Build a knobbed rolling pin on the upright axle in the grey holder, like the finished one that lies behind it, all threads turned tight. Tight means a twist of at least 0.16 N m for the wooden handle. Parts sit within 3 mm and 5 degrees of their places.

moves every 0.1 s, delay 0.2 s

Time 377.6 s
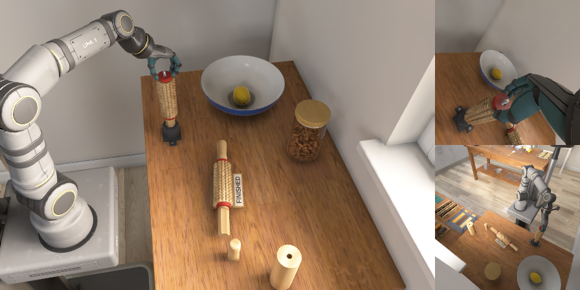C550 R466669457500600500589500545032t513515604i520560605m506560605e409618372

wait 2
Rt501506499i499496499m500497499
Rt499500500i500499500m500499500
Rt500499500i500501500m500501500
Rt500499500i500502500m500502500
Rt500499500i500503500m500503500
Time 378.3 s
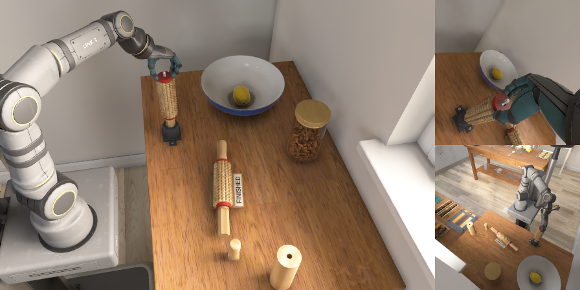C550 R466669457500600500589500545035t513513605i520561605m506561605e409618372

Rt500498500i500503500m500503500
Rt500493500i500509500m500508500
Rt500495500
Ri500506500
hold
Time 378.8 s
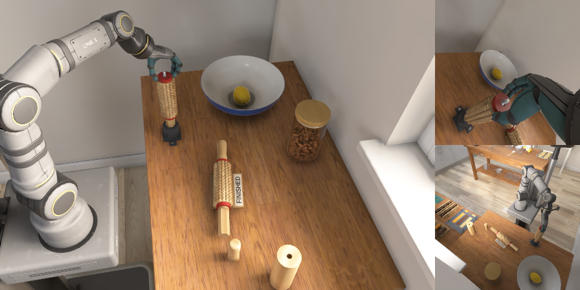C550 R466669457500600500589500545047t513509605i520569606m506568605e409618372

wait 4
R501490499t500503500m500499500
R501482498t500507500i500498500m500497500
R504481492t500503500m500498500
R508487483t500503500
R514496470t500499500i500498500
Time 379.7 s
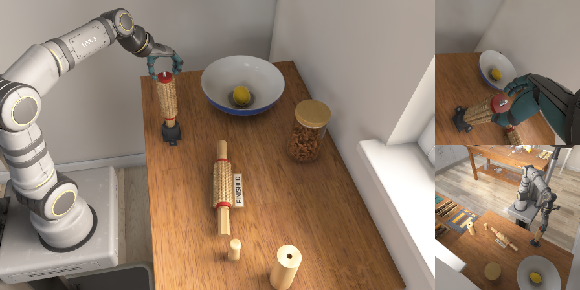C550 R466666456500600500589500545045t513511605i520570606m506569605e408618372

R519504458
R523510448
R526514443e488502472
R527517440e489503473
R527519439e491503475
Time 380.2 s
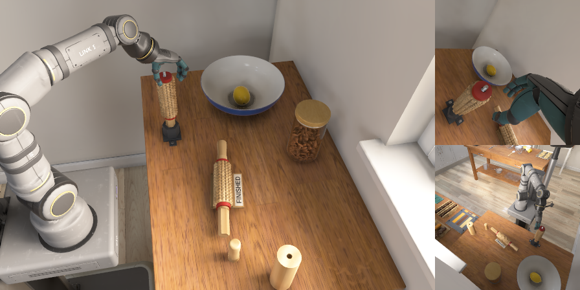C550 R473666442500600500589500545044t513512605i520568606m506568605e404618363

R527520439
R527521439
R528522438
R528522437
R528522437
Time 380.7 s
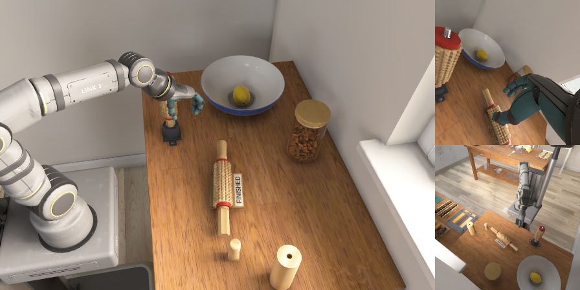C550 R484674417499600501589500546044t513511605i520568606m506568605e401619354

R528522438
R528522439
R527522440e513501493
R526522441e516501493
R526522442499500499500e519501494
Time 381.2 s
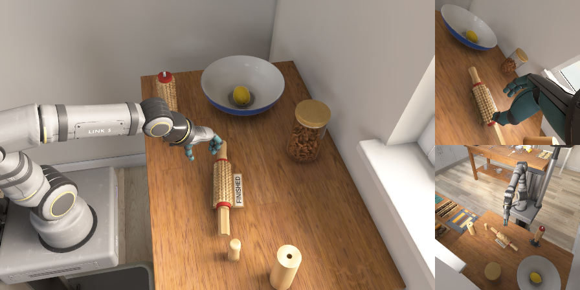C550 R496684391499600501589500545044t513511605i520568606m506568605e403620351

R525522444e522502495
R525521446e523504491
R524521447e524508483
R523521449
R520522453
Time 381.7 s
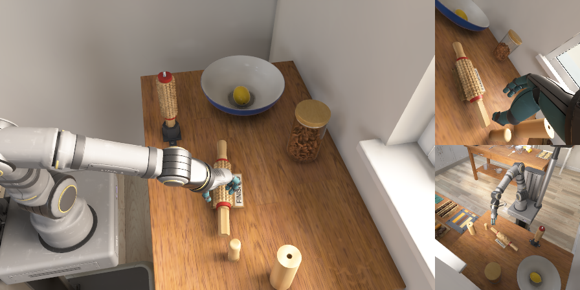C550 R507693368500600501589500546044t513511605i520568606m506568605e412621346

R517522460
R512520472
R507518484
R503512494
hold
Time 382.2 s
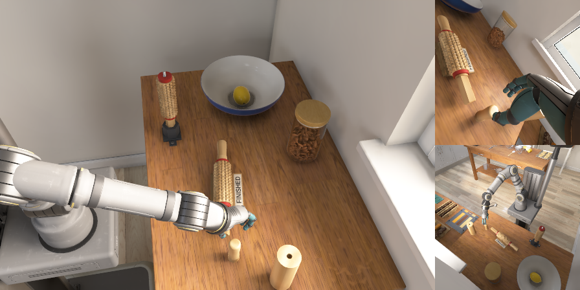C550 R514701351500600500589500546044t513511605i520568606m506568605e419627336

hold
hold
hold
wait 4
R501508500
R501517500
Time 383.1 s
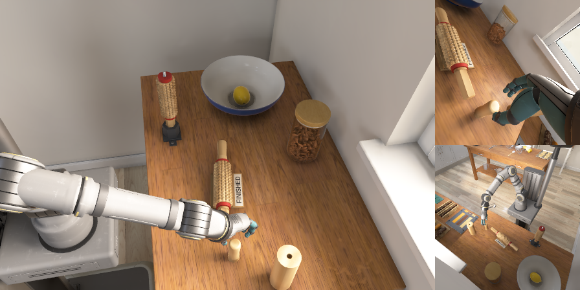C550 R514704350500600500589500545044t513511605i520568606m506568605e420627336

R501524500
R500526500
R500522501
R500518500
hold
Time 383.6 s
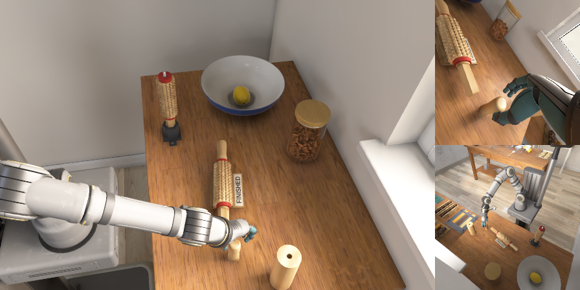C550 R514712350500600500589500546044t513511605i520568606m506568605e423630333

R500505500
hold
hold
R501500500
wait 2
Rt500505500i500495500m500495500
hold
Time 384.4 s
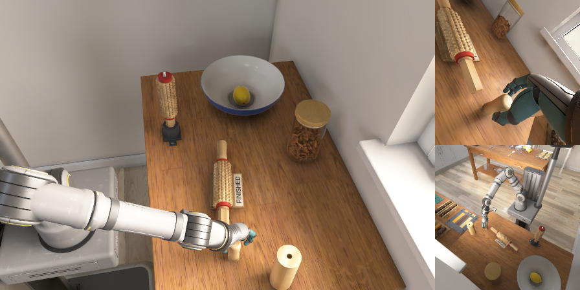C550 R514715350500600500589500545044t513511605i520568606m506568605e424631332

Ri500495500m500495500
Rt500504500i500494500m500495500
Rt500504500i500494500m500495500
Rt500504500i500494500m500495500
Rt500504500i500494500m500495500
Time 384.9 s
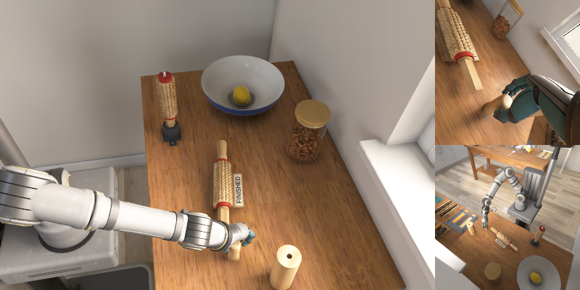C550 R514715350500600500589500545030t513517605i520560606m506561605e424631332

Rt500504500i500494500m500495500
Rt499500500i500499500m500495500
Rt500502499i499498499m500499499
Rt501511497i499494498m500497498
Rt502519495i499491497m499494497
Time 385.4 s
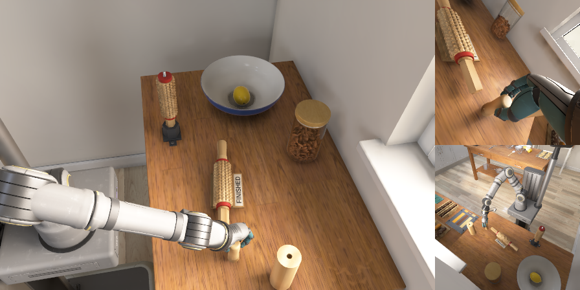C550 R514715350500600500589500545025t513518605i520556606m506556606e424631332

Rt501517496
hold
Ri498491498m500493498
Rt502516496
hold
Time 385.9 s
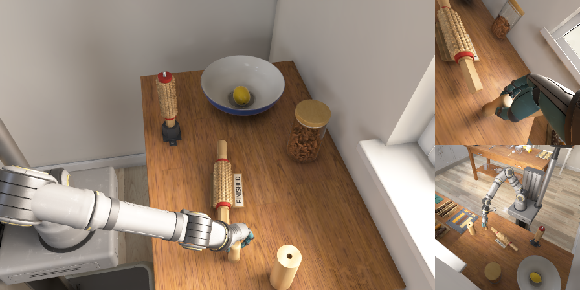C550 R514715350500600500589500545022t513521604i521555605m505556605e424631332

Rt502517495i498490497
R500498500t502518495m500492497
R500489500
R502478501
R507465503500497500500t502519495
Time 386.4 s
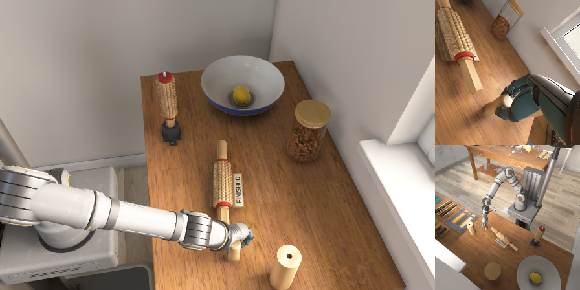C550 R514714350500600500589500545021t513521604i520555606m505556605e423631332

R513456506500493500500t502519494i498489496
R515455511500490500500
R512459518500488500500t502520493m500491496e506498505
R503463529500485500500t502521493i499488496e503496508
R493464539500483500500
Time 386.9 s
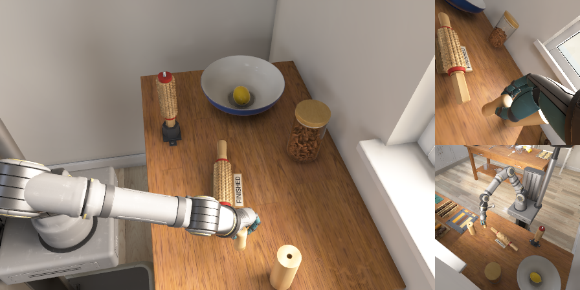C550 R519698354500600500584500554021t513521604i520555605m505556605e423629334

R484464547500481500500
R479465551500481500500
R476466554501480501500
R474468555501480501500
R473469555501481501500
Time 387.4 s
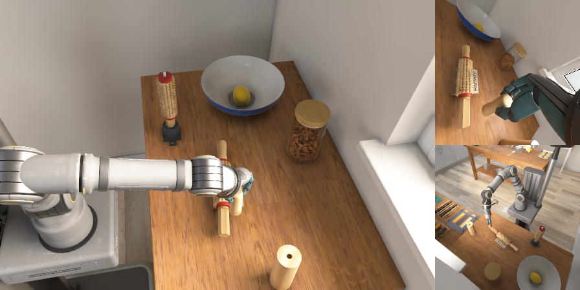C550 R513683373500600500567500574021t513521604i521554605m506556605e420626339

R472470555500481500500
R471471555500481500500
R471471554500481500500
R471471554501482500500
R470472554501482501500
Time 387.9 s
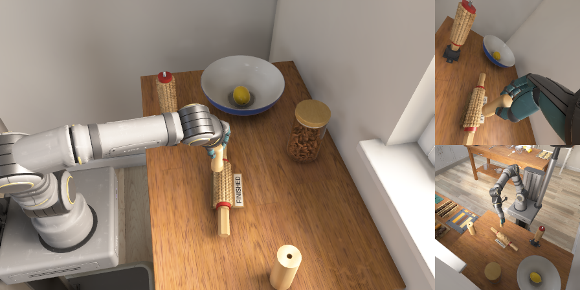C550 R501670396500600499544500590021t513521604i521554605m506556605e418623344

R470472554501482501500
R470473554500482501500
R471473553500482500500
R472474551500483500500
R473475550501483500500
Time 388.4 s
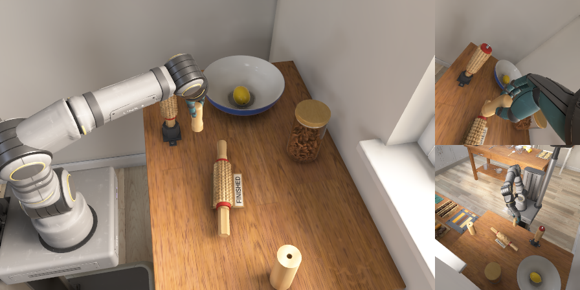C550 R488658418500600500520500598021t513521604i521554605m506556605e421621350

R474475549501484500500
R474476548501484500500
R474476547500484500500
R475478545500485500500
R476479543500485500500
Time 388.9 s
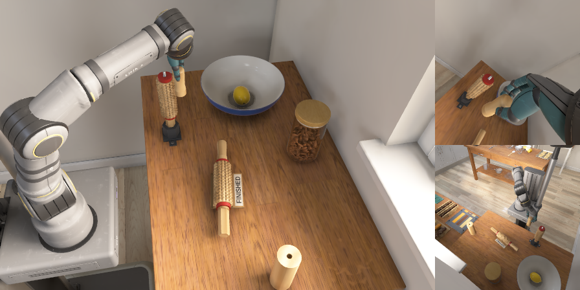C550 R476648439500600500496500600021t513521604i521554605m506556605e425621361

R478483540500487500500
R481486535501489500500t503521493i497488496
R486493525501492500500
R492499515
R496502507500497500500
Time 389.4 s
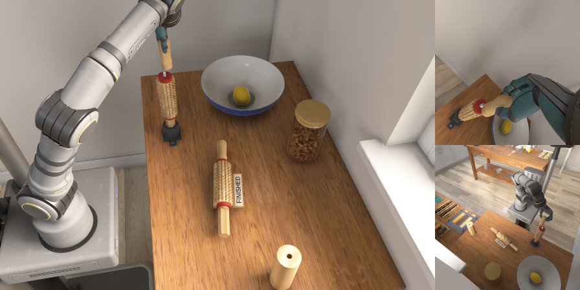C550 R467641455500600500478500598021t513521604i521554605m506556605e436625370

hold
R500500500
hold
hold
hold
hold
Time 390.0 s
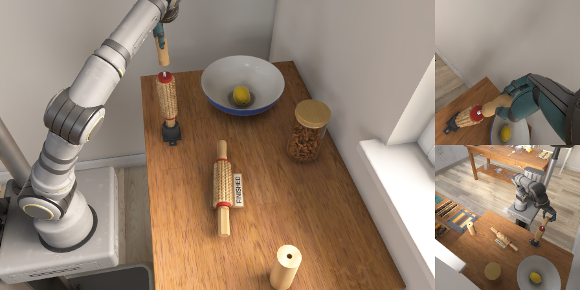C550 R466642457500600500476500597021t513521604i521554605m506556605e437625372

hold
hold
R501500498
hold
hold
R500499499
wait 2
R499506499
R498513498
R497517498
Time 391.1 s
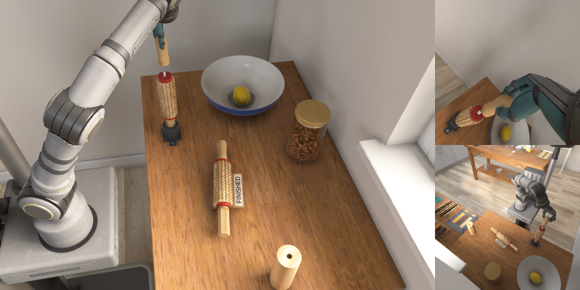C550 R466642457500600500476500597021t513521604i521554605m506556605e437625371

R498515498
R499510498
R501505499
hold
R501500499
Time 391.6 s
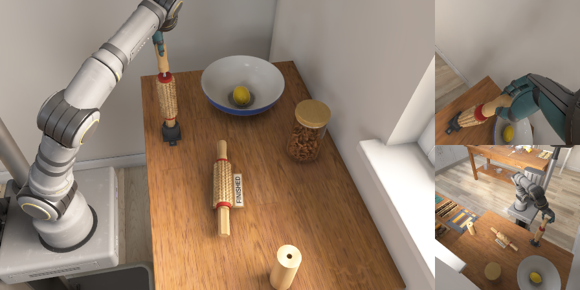C550 R465648456500600500476500597021t513521604i521554605m506556605e435624368

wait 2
R500500499
R500503499
R501505499
R501506499
R501507499
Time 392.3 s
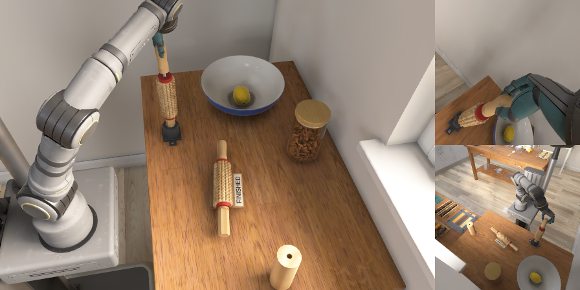C550 R465649456500600500476500597021t513521604i521554605m506556605e435624368

R500507499
R500506499
hold
hold
R501499499
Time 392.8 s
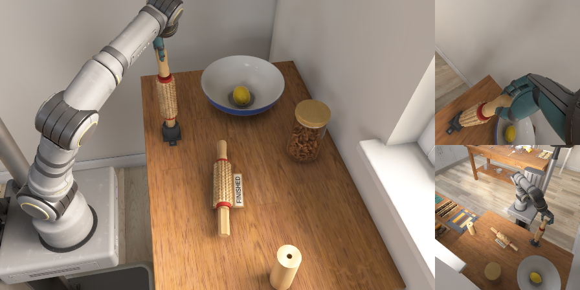C550 R465652456500600500476500597021t513521604i520554605m506556605e435624367

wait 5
R500500500
R500501500500503500500
R500500499500517500500
R500499498500532500500
R500500499500543500500e444482502
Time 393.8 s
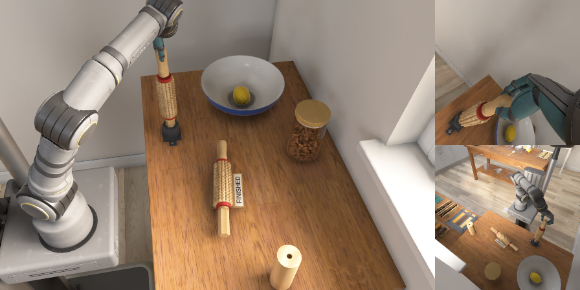C550 R465651457500600500481500598021t513521604i520554605m506556605e433623367

R501501500500545500500e456488499
R501502500500544500500
R502501499500546500500
R501501499500553500500
R501501499500560500500
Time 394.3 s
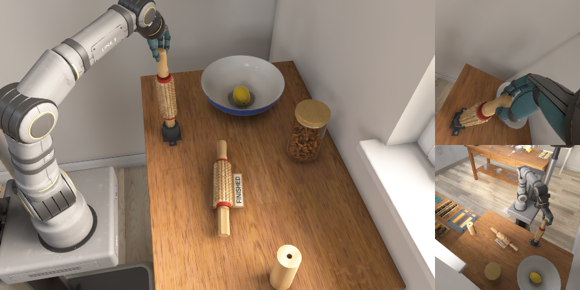C550 R465652456500600500542500591021t513521604i520554605m506556604e416618366

R501501499500564500500
R502500499500566499500
R502500499500567499500
R501500499500567499500e477514565
R501500499500567499500
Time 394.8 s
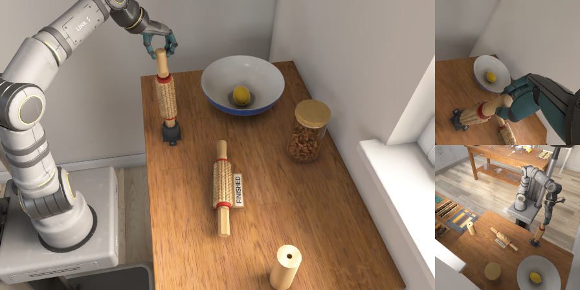C550 R465652456499600500597501524021t513521604i520554605m506556604e409618377

R499500499500567499500
R499500499499567500500
R499500500499558500500
R500501500499538500500
hold
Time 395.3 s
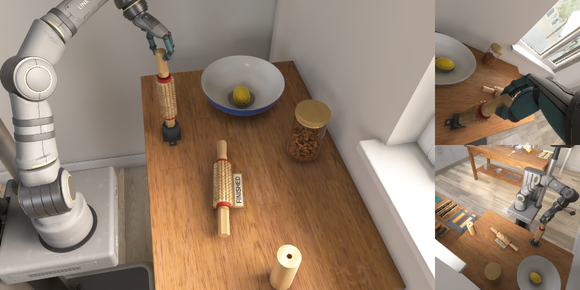C550 R466652457500600501576500435021t513521604i520554605m506556604e408632407

R498500498500506501500
hold
hold
R501500499500495500500t502518495i498490497m499493498
R502499500500488500500t501508498i499496499m500497499
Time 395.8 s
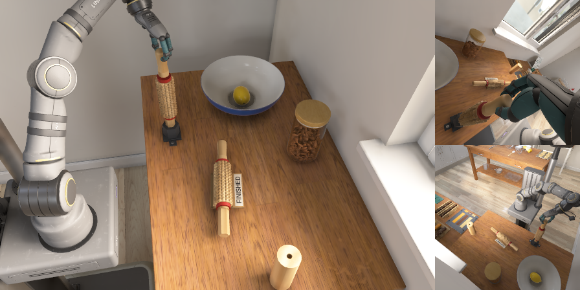C550 R466652456500600500564500423021t513521604i520554605m506556604e411636412

R502498499500470500500t500499500i500501500m500501500
R501499499500452500500i500501500
R499499498500438500500t499498500i500502500m500502500
R499499498500432500500t499498500i500502500m500502500
R500499499500430500500t499496500i500505500m500504500
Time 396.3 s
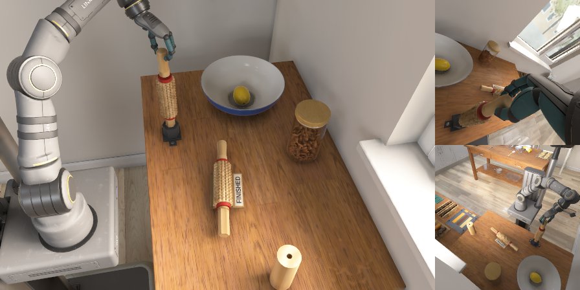C550 R466652457500600500591500459025t513519604i520556605m505558605e405626398

R500500500500430500500t500494500i500508500m500507500
R500500500501431500500t500496500m500505500
R500499499501431500500
R501498499501432500500e519500468
R502499499501433500500m500501501
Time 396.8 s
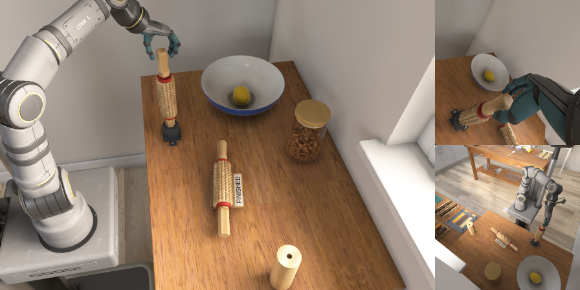C550 R466652457499600499583501556037t513514604i520564605m505564605e412618371

R502500499501441500500
R502499499501450500500e485501534
R501496499502457499500
R501496501502455499500
R501498502502448500500
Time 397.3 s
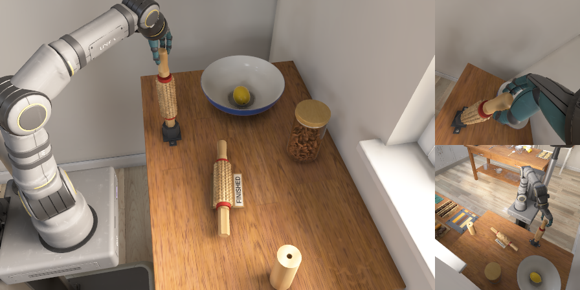C550 R466652456499600498516502599039t513514604i520565605m505565606e411618375

R502501502502441500500
R502502501501436501500
R502502499501441501500
R501502498501460502500
R501501497
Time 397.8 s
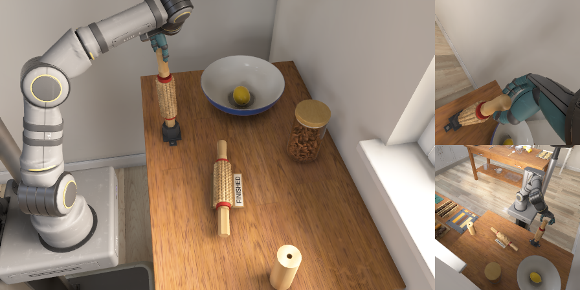C550 R466651457501600500440501580039t513514604i520565605m505565606e421628398

R500500497500493501500
hold
hold
Rt500502500i500498500m500498500
Rt500505500i500495500m500494500
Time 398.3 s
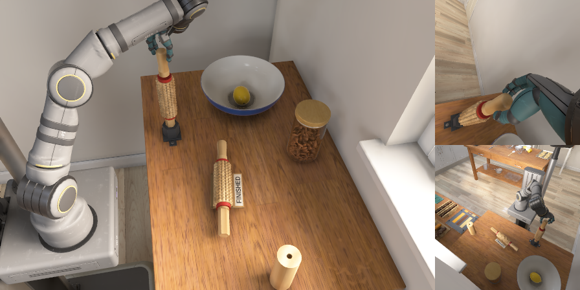C550 R466652457500600500427500568039t513514604i520565605m505565606e426631401

Ri500495500
Rt500505500i500494500m500494500
Rt500504500i500494500m500494500
Rt500504500i500494500m500494500
Rt500504500i499494500m500494499
Rt500501500i499498500m500498499
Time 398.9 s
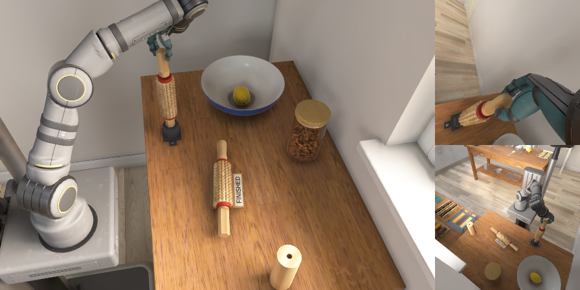C550 R466652457500600500427500568025t513519604i521557606m505557606e426631401

Rt501509498i499496499m500496498
Rt501517496i499493498m500493497
R501499499500501500500t502521494i499492497m499491496
R500499500500518500500t501519494i499491497
R500498500500541500500t502520494i498489497m499489496
R499498498500559500500e452468457
R500498496500567500500i498489497
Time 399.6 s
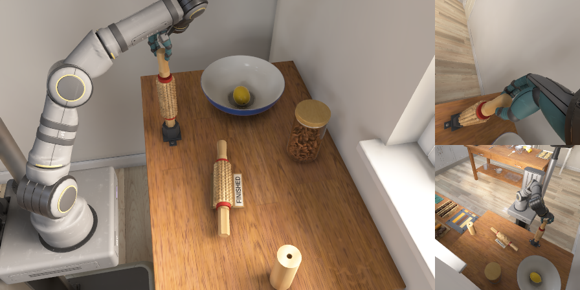C550 R466652457500600500434500575021t512521604i520555605m505555605e421628398

R501500496500568500500
R502501497500567500500e501485422
R503500499501566500500
R503499501502567498500
R502498502502568497500
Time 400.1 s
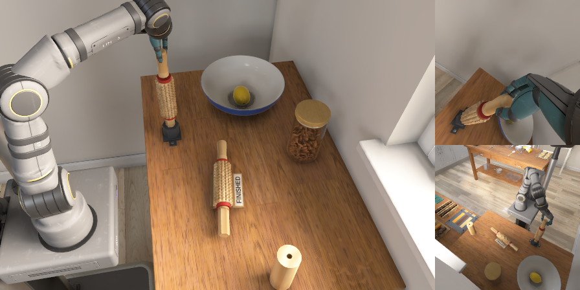C550 R466652456498600497523503597021t512521604i520554606m505554605e413618372

R501498502501570497500
R501499501501571498500
R502499500500572498500
R502499499500572499500e482513566
R502499499500572499500
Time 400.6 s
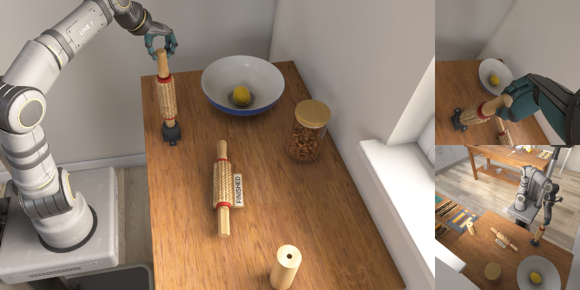C550 R466652457499600500594501535021t512521604i520554606m505554605e409619377

R500498499500571499500
R500498500500570499500
R500499500499556500500
R500500499499534500500
hold
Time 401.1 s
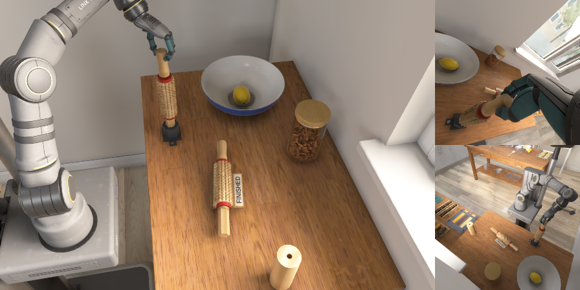C550 R466652457500600501578501438021t512521604i520555606m505554606e409632407

R500500498
hold
hold
R501499499500492501500t502514497i499493498m500493498
R501498498500482500500t501504499i500498499m500498499
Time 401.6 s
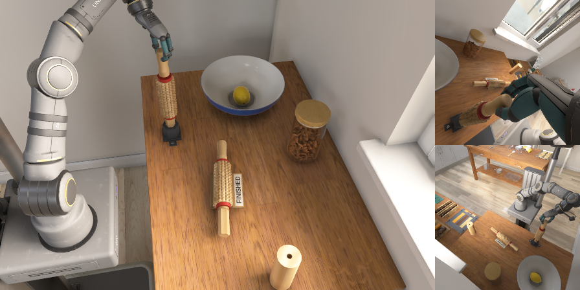C550 R466652457500600500564500423021t512521604i520555606m505554606e412635411

R501498498500463500500t500499500i500501500m500501500e475471464
R500498498500446500500t499499500i500501500m500502500
R500499498500434500500t499498500i500502500m500502500
R500501499500429500500t499498500i500502500m500502500
R500501500500428500500t500495500i499507500m500507500
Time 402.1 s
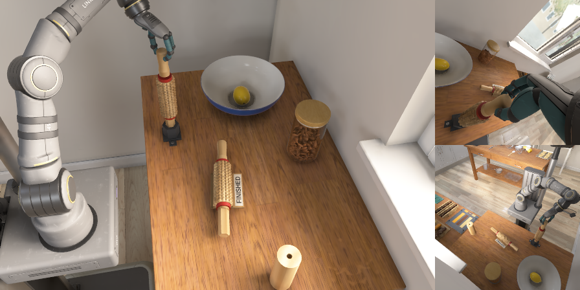C550 R466651457500600500591500458025t512518605i520556606m505556606e405624395

R500501500501428500500t500494500i499508500m500508500
R500500500501428500500t501497500
R501499499501429500500
R502499499501432500500i500501500e514501481
R503500498501436500500
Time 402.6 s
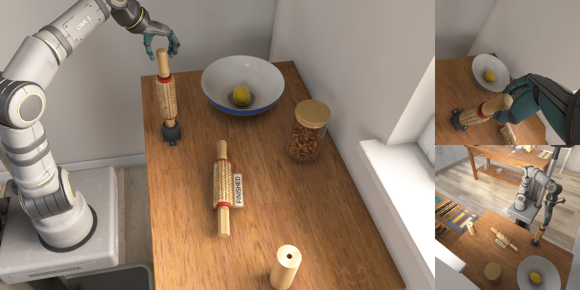C550 R466652457499600499582501558038t512513605i520565606m505564606e412618369

R502499499501440500500e491502532
R501496500502443499500
R501496501503444499500
R501497502503439500500
R502500501502436501500
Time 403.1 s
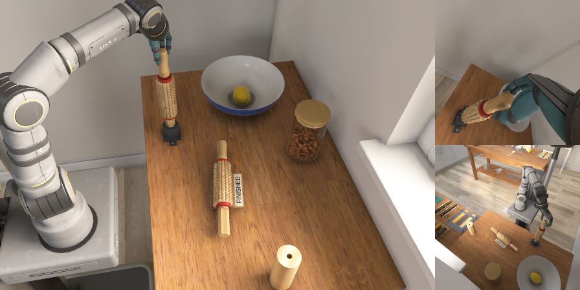C550 R466652456500600498507502600039t513514605i520565606m505565606e410619381

R503502500501445501500
R503503499501460502500
R501502498500473501500
R500500498500480501500
R500500498500482500500
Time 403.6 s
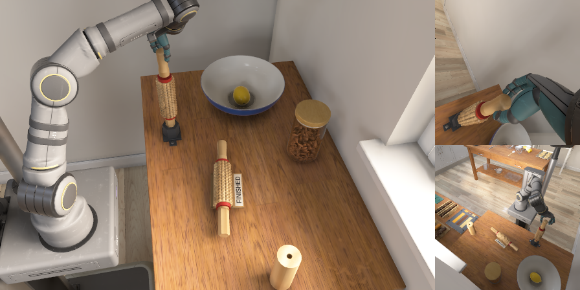C550 R466652457500600501437500577039t513514605i520565606m505565606e423628399

R501501499499482501500e522513505
R501501499499482501500e525511499
R501500498500483501500e529509493
R501498498501488500500
hold
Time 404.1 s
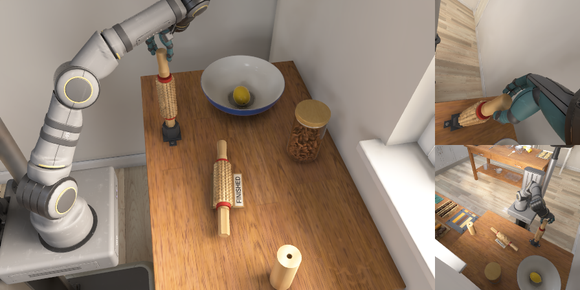C550 R466652457500600499418500557039t513514605i520565606m505565606e432633401

hold
R500499499500499500500
hold
hold
hold
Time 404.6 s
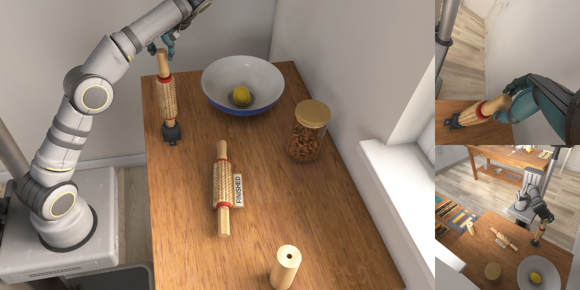C550 R466652457500600500414500550039t513514605i520565606m505565606e435634400

Rt500505500i500495500m501494500
Rt500506500i500494500
Ri500494500m501494500
Rt500505499i500493499m500493499
Rt500505500i500493500m500493500
Ri500494500
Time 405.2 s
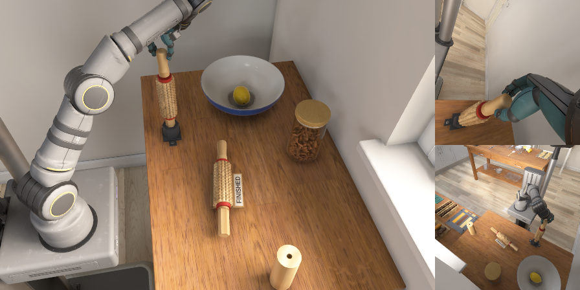C550 R466652457500600500413500550028t513519605i520559606m506559606e435634400

Rt500505499i500498499m500498499
Rt501513497i499496498m499495497
Rt502520494i499493497m499492496
Ri499492497m499491496
R501499499500508500500t502519494i499490497m500490496
R500499499500528500500t501519494
